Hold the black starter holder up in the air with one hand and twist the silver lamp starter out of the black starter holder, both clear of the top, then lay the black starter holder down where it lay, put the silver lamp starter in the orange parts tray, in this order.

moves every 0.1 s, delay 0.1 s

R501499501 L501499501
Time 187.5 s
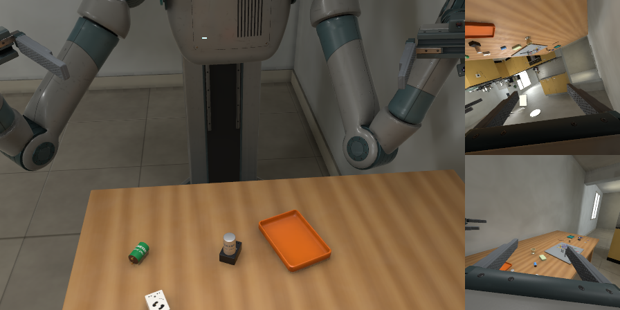C536 R433572388575507434434512426128e389645465 L585577408458507409588480458128e585652473

R503501502500500501500 L499500501500501499500
R507504502501499502500 L497501500500502498500
R515512504502497505500 L491503498500506495500e508501504
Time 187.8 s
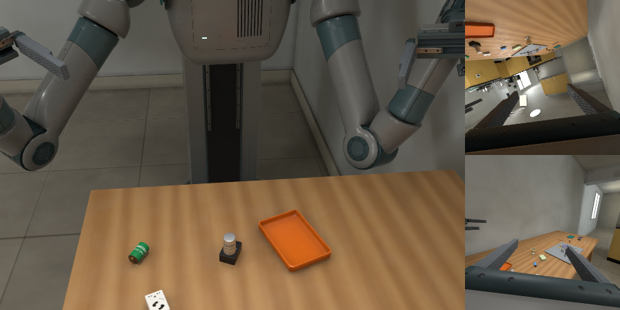C536 R433572388575507434434512426128e389645465 L585577408458507410588480457128e585652473

R525520505503495508500 L485506495500510492500e519502509
R535530506505494512500 L478509493500514489500e524500510
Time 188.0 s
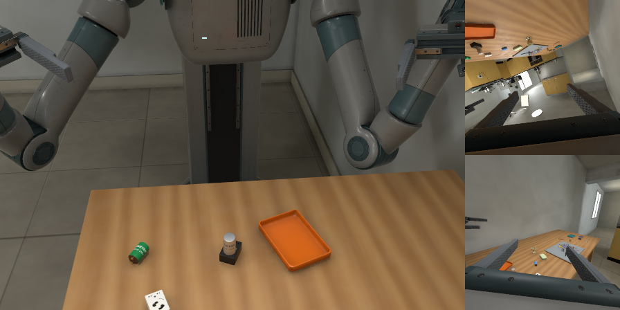C536 R435574389576509435435512425128e389645465 L584578407456508410587478456128e585652473

R544539507506492515500 L474511492500516487500e526497508
R549544507507492517500 L471512491500518485500e531493508
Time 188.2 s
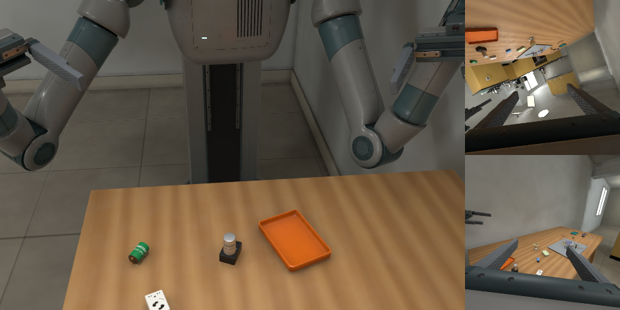C536 R440578389577515438436510423128e389645466 L581579406450511414582473449128e589652475

R550547508508491518500 L470513491501519485500e529490503
R550548508508491519500 L470513491501519484500e532486502
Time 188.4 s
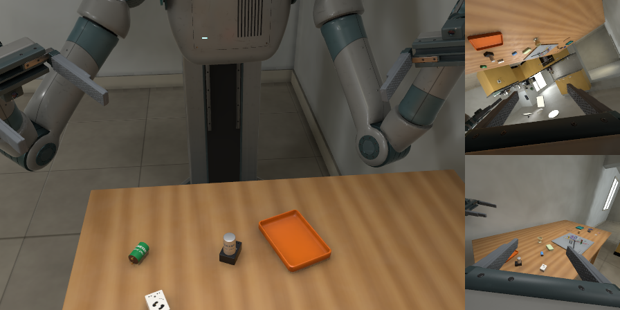C536 R448586390578525442439507421128e390645465 L576581404443516419574467442128e594651476

R549548508508490519460 L470513491500520484460e531483499
R548548507508490519460 L470513491500520484460e526481494
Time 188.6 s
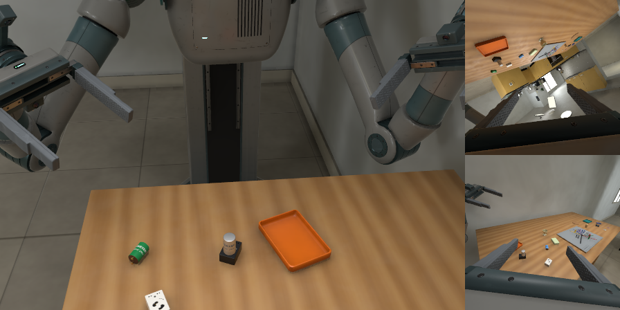C536 R456594391577536448443504418128e390644464 L571584402436522426564461434128e599649476

R547549506508490519460 L471514492500520484460e521479490
R546550505508490519484 L471514492500519484460e523475489
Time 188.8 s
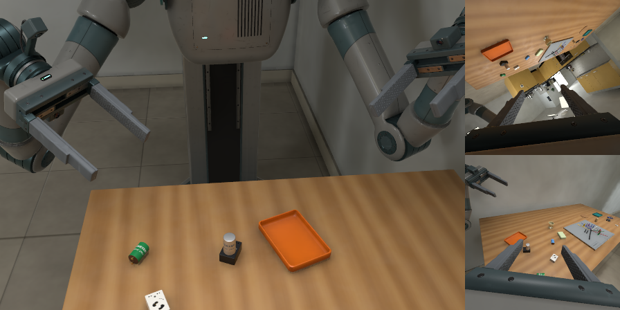C536 R465602392576546454447502415088e392643461 L566586401431528434552455427088e604645476

R545551504508491518500 L471514491501519484460e519473486
R544551503508491518500 L472513492501519484500e519470484
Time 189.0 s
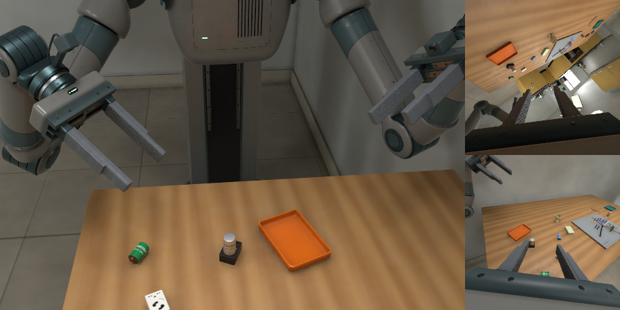C536 R472610393573556461452501412072e395642458 L561589399427535442539451422047e607642474

R542552502508491518500e517488478 L473513492501519484500e517467482
R538549500507491517500e515486478 L475513492500518485500e511469481
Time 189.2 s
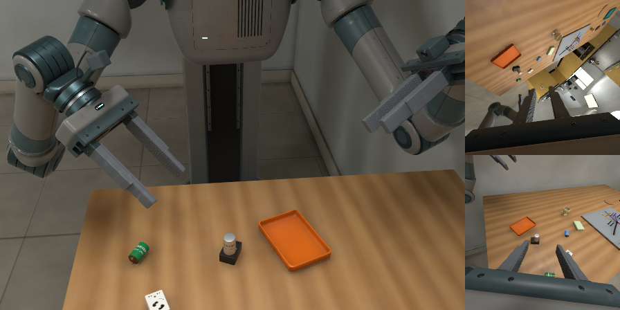C536 R480619393568565467456500410072e399642454 L556591397424542450525449418034e611637471

R531544498506492516500 L477512493500517487500e506471481
R523535498505494512500 L481509495500514489500e505475484
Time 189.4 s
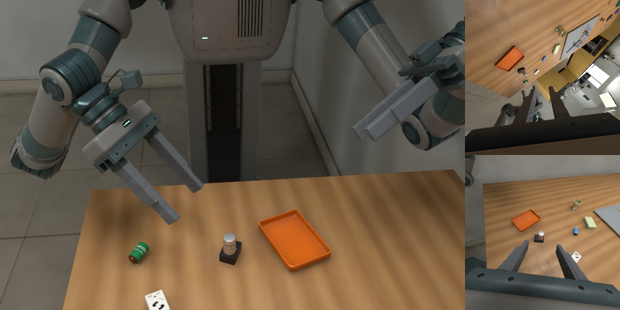C536 R487628393563574474461500408072e401639451 L552594396423549459512448416034e613631468

R516525499503496509500 L486506496500510492500e506479489
R509515500502497505500 Le506486494
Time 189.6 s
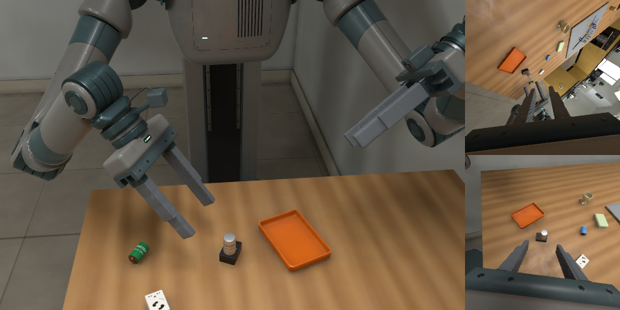C536 R491635392557579479465500406072e405638448 L548596394423555466500447415034e614627465

L496500500500502498500
hold
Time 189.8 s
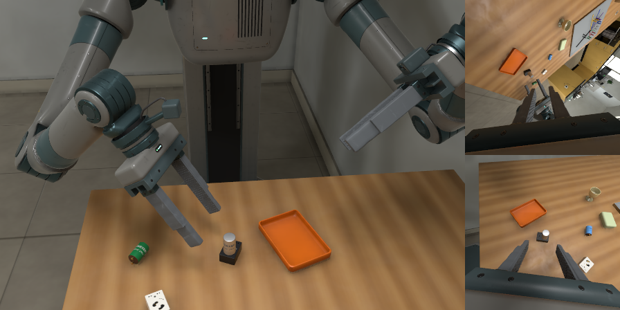C536 R493638392555582481467500406072e407638446 L546596394424557469495447415034e615624464

L499499501
hold
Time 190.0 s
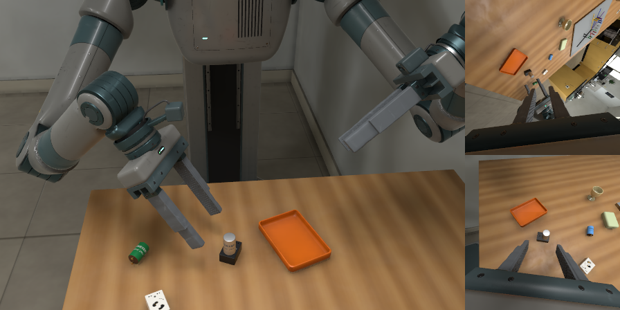C536 R494639392554582482468500405072e407638446 L546596394424558470494448415034e616623464

hold
hold
hold
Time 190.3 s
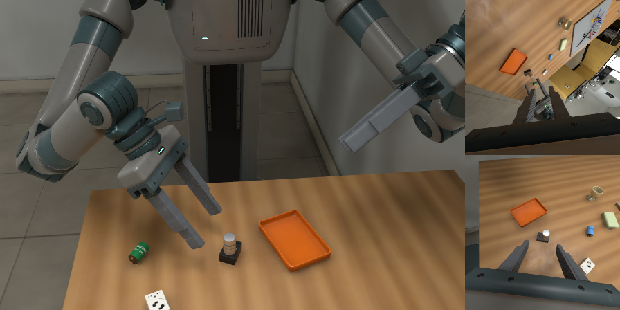C536 R494639392554582482468500405072e407638446 L546597394424558470494448415034e616623464

R500498501 L500498502
hold
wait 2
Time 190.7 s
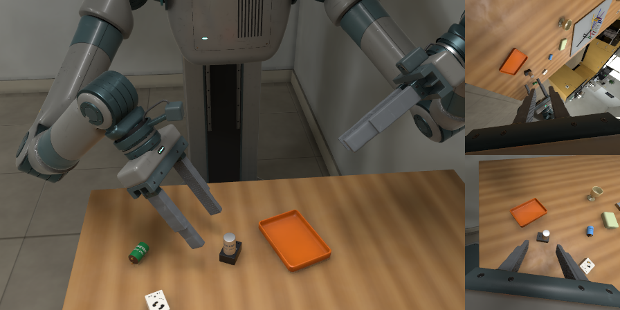C536 R494638392554582482468500405072e407638446 L546596394424558470494448415034e616623464

hold
R502502501
R505505500500501500500
R509512499
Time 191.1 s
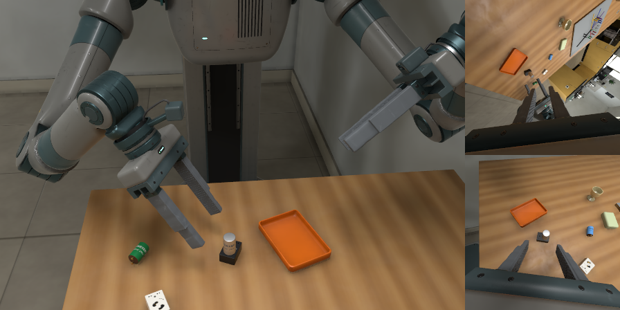C536 R494639392554582482468500405072e407638446 L546596394424558470494448415034e616623464

R513517497499502500500 L499499501
R515521496
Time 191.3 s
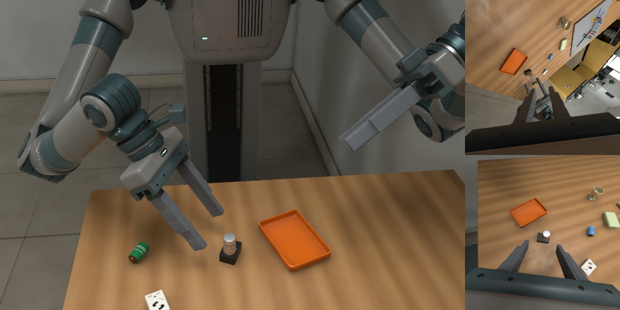C536 R495640392554582481467500406072e408638446 L546596394424558470494448415034e616623464

R514520496
R511516497
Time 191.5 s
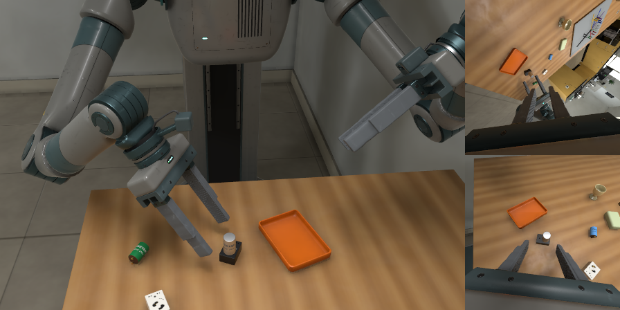C536 R497644391554582481466500406072e409640447 L546596394424558470494448415034e616623464

R507511498
R504506500
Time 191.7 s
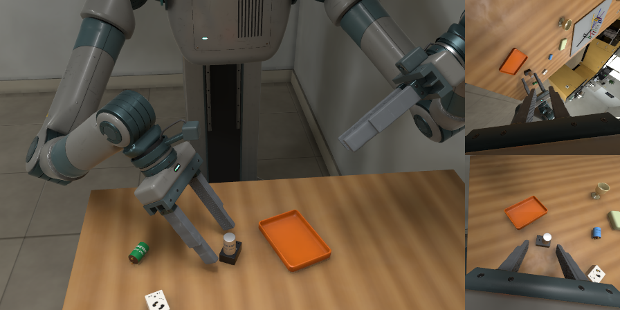C536 R500647390554582480466500406072e411641448 L546596394424558470494448415034e616623464

R502502501
hold
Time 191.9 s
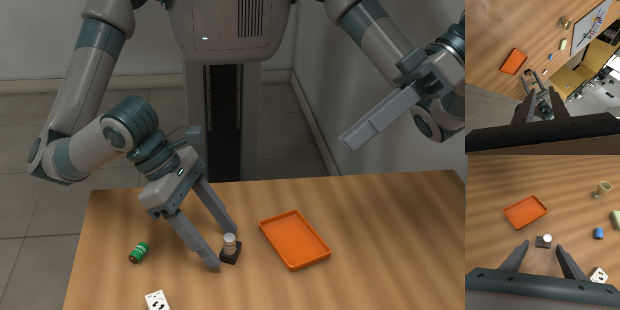C536 R501648390554582480466500406072e411642448 L546596394424558470494448415034e616623464

R500499501500500500460
R500499501500500500460
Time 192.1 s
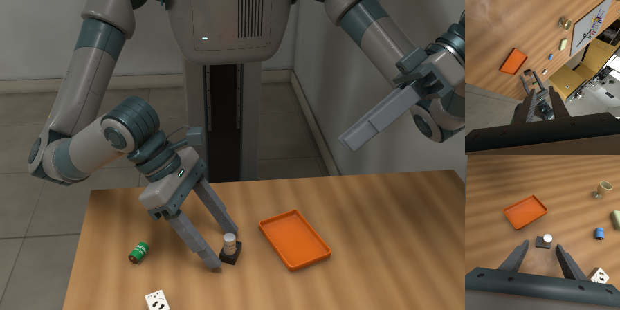C536 R501649390554582480466500406072e411642448 L546596394424558470494448415034e616623464

R500499501500500500460
R500499501500500500461
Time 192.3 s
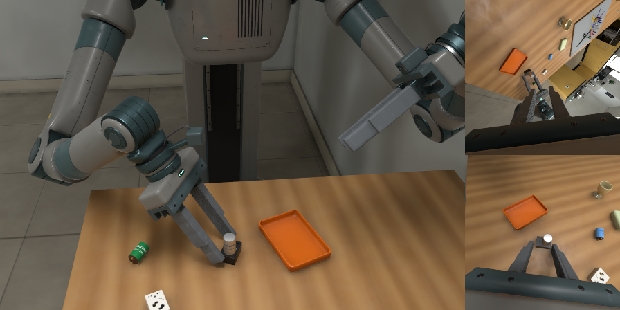C536 R501649390554582480466500406039e411642448 L546596394424558470494448415034e616623464

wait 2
R500494501 L497500501500501499500
R500489501 L494501501500503498500
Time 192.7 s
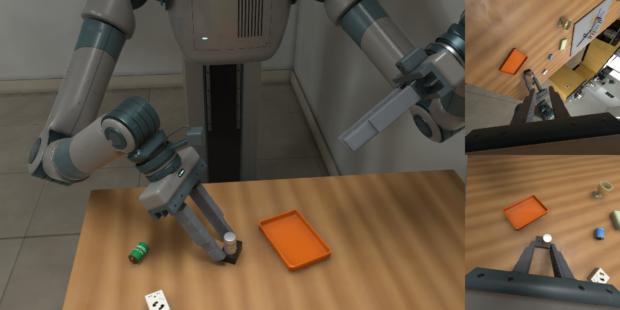C536 R501649390554582480466500406039e411642448 L546596394424558470494448415034e616623464

R502479500497500499500 L488503501500505495500
R505472500493499499500 L482505501500508493500
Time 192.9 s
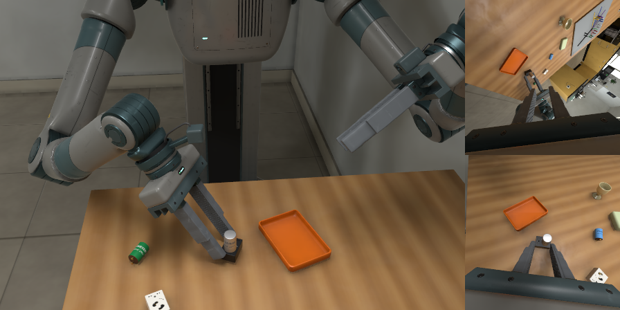C536 R501647390554582480466500406039e412642448 L545597394425559471492448415034e615623463

R509468501487498499500e504496495 L476509501500511490500e492482484
R512469501482498499500 L471512501500514489500e493476482
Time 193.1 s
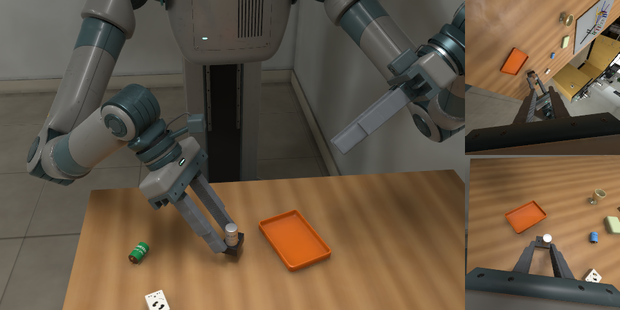C536 R502642390554581477466496406039e412640446 L542598394426562474486448416034e614622462

R516471501479498498500 L468515501500515487500e493473481
R519474502478498498500 L468518501500516487500e493471481
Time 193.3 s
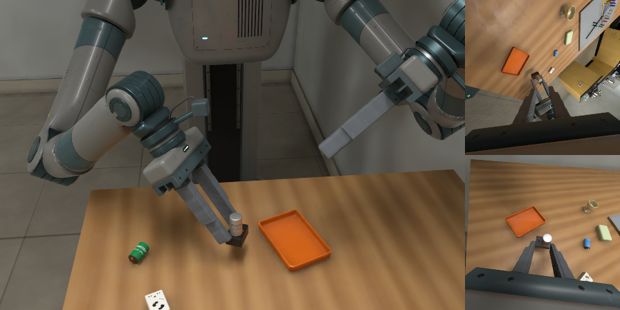C536 R504637390555578469467486406039e412640446 L537600394428567481475450417034e613618459

R522478503478498498500 L470520501500516487500e487474480
R524481504479498498500 L473522501500515487500e483479481
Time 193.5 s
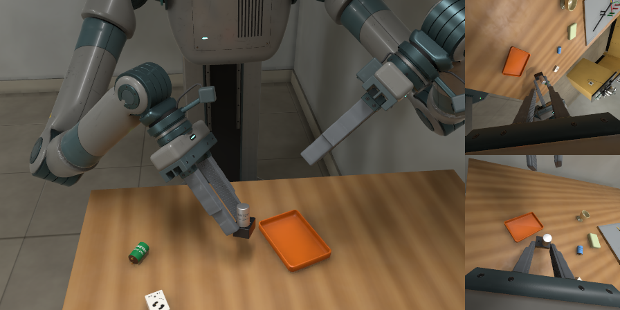C536 R507633390556572460468474409039e413641446 L532603394432572487464452420034e611613455

R524484505480498498500 L477522502500513488500e485481484
R521488505483498498500 L482520502500511490500e490482488
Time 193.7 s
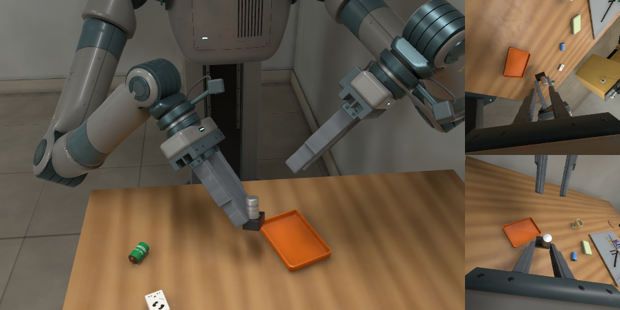C536 R511630391557567452469464412039e415642447 L527607394437577493454455423034e609609452

R516491504487498498500 L488515502500508493500e494486492
R511494503491499499500 L493510502500506495500
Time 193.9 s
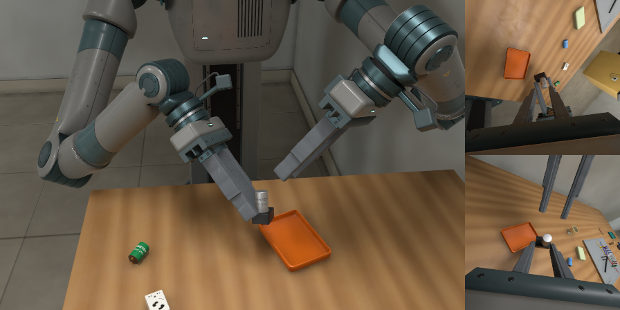C536 R515628391559561447470456416039e416644448 L524611394441581497446458427034e607606450

R506497502
hold
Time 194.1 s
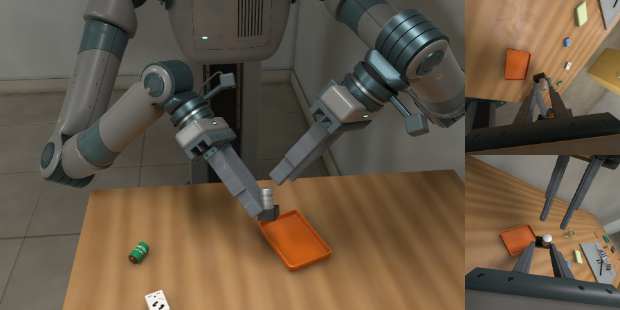C536 R516628392559558444470452418039e417645449 L523613394443582499443460428034e606604449

hold
hold
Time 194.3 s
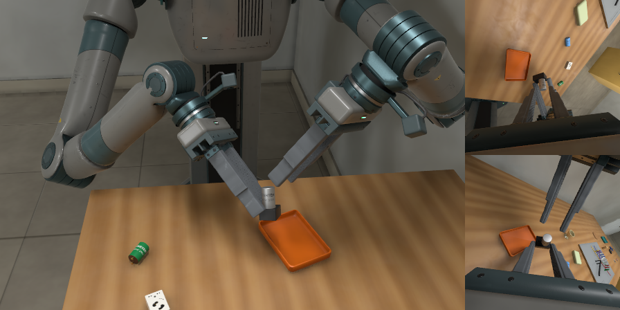C536 R517628392559558444470451418039e417645449 L523613394444583500442460429034e606604449

L497502501
L494507501
L489513501
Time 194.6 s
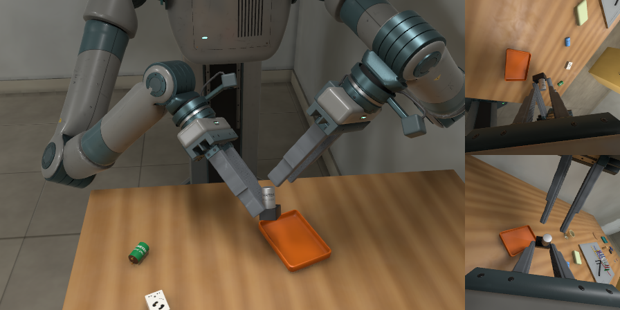C536 R517628392559558444470451418039e417645449 L523613394444583500442460429034e606604449

L487517500
L487517500
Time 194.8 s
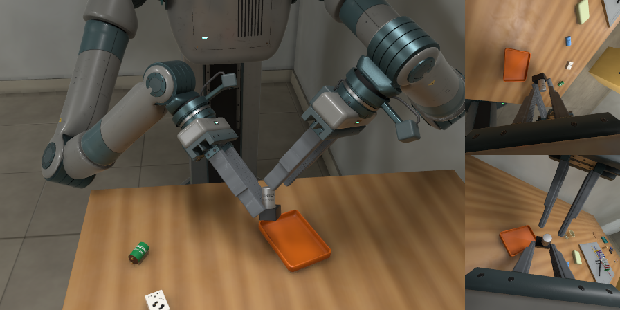C536 R517628392559558444470451418039e417645449 L521616394444583500442460429034e605605449

L490514501
hold
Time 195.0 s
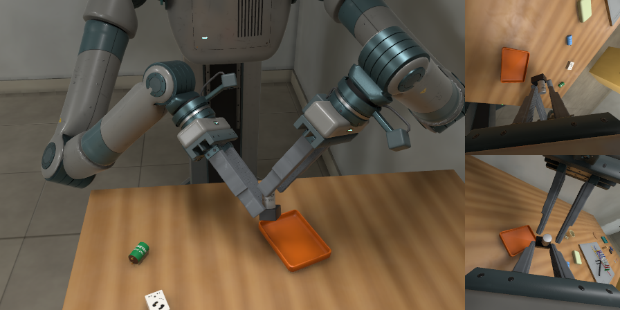C536 R517628392559558444470451418039e417645449 L518619394444583500442460429034e604607449

hold
hold
